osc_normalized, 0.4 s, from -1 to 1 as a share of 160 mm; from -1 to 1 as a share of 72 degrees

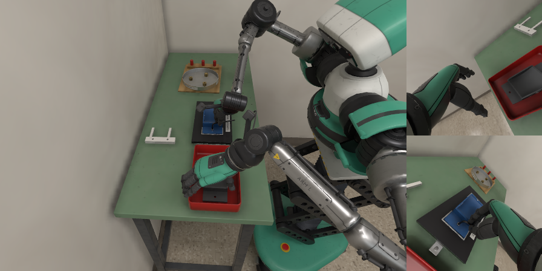R 444 -80 72, 2 -9 -100, 24 -97 9, 0, tips 15 38 124, 23 53 126, 6 54 125, -10 43 56, -22 42 51. L 463 279 168, 0 1 -100, -100 1 0, 96, tips 15 10 124, 21 -102 125, 4 -104 125, -12 -104 121, -28 -102 104. Base. Camera 448 622 695, 6 -70 -71, -100 -7 -2

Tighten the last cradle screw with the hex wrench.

[0.000, 0.000, 0.000, 0.000, 0.000, 0.000, 1.00, 0.000, 0.000, 0.000, 0.000, 0.000, 0.000, 0.000, 0.000, 0.000, 0.000, 0.000, 0.000, 0.000, 0.000, 0.000, 0.000, 0.000, 0.000, 0.000, 0.000, 0.000, -1.00, 0.000, 0.000, 0.000, 0.000, 0.000, 0.000, 0.000, 0.000, 0.000, 0.000, 0.000, 0.000, 0.000, 0.000, 0.000, 0.000, 0.000, 0.000]
